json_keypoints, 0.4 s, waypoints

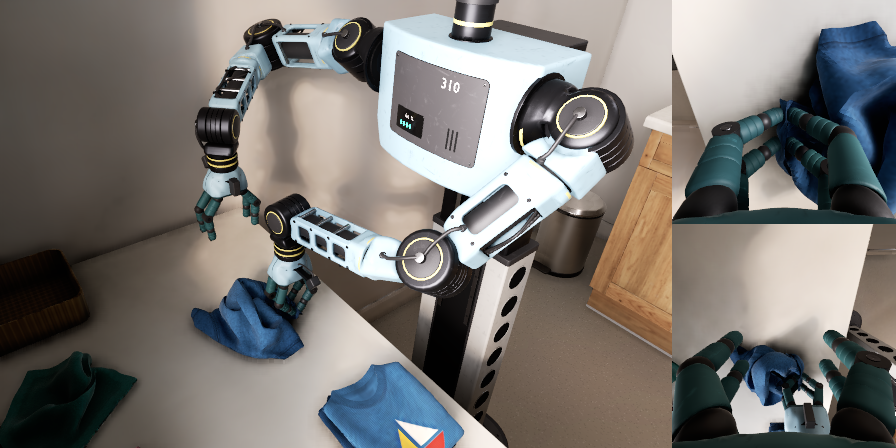R 353 -315 152, 0 0 -100, -100 1 0, 84, tips 19 -51 131, 19 49 132, -19 49 132, -19 -49 132. L 313 -143 27, 0 0 -100, 100 0 0, 0, tips 19 9 128, 19 -7 128, -19 -9 129, -19 7 128. Base. Camera 728 520 759, -51 -65 -56, -79 61 3
{"right": {"points": [353.2, -315.6, 271.9, 405.4, -315.8, 151.9, 301.3, -315.0, 151.9], "thumb": [18.6, -50.9, 131.2], "index": [18.6, 49.3, 131.6], "middle": [-18.6, 49.3, 131.6], "ring": [-18.6, -49.2, 131.6]}, "left": {"points": [313.6, -142.8, 146.6, 323.3, -142.9, 26.6, 303.0, -142.9, 26.6], "thumb": [18.6, 9.1, 128.5], "index": [18.6, -7.4, 128.3], "middle": [-18.6, -9.2, 128.6], "ring": [-18.6, 7.1, 128.3]}, "base": [0.0, 0.0, 0.000]}

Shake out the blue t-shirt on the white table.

{"right": {"points": [349.9, -315.2, 271.1, 404.7, -315.3, 151.1, 295.2, -314.6, 151.0], "thumb": [18.6, -52.9, 130.9], "index": [18.6, 52.8, 131.2], "middle": [-18.6, 52.8, 131.2], "ring": [-18.6, -52.7, 131.2]}, "left": {"points": [307.2, -136.5, 187.7, 316.7, -136.5, 67.7, 296.7, -136.5, 67.7], "thumb": [18.6, -7.6, 119.6], "index": [18.6, 18.2, 112.4], "middle": [-18.6, 17.6, 111.7], "ring": [-18.6, -18.6, 111.5]}, "base": [-0.1, 0.0, 0.000]}
